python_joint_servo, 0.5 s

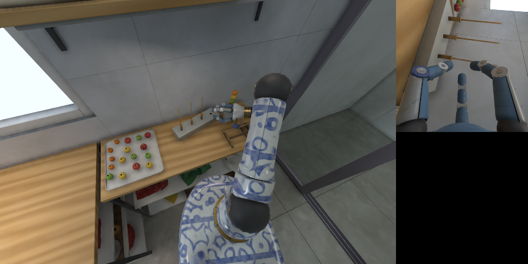R joints 18 50 -16 101 82 96 -128, 546 -3 128, 32 93 -19, 45 3 89, 29, tips 0 -28 146, 23 13 147, -11 7 147. Torso joints 483. Base. Camera 12 143 698, 58 -6 -81, -10 -99 0
arm.servo_j([0.320, 0.875, -0.272, 1.766, 1.435, 1.668, -2.229])
arm.gripper.move(0.029)
arm.move_thumb(0.000, -0.028, 0.146)
arm.move_index(0.023, 0.013, 0.147)
arm.move_middle(-0.011, 0.007, 0.147)
torso.move(0.483)
base.move(0.000, 0.000, 0.000)

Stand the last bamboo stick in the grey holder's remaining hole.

arm.servo_j([0.222, 0.695, -0.424, 1.795, 1.219, 1.504, -2.204])
arm.move_index(0.023, 0.014, 0.147)
arm.move_middle(-0.012, 0.007, 0.146)
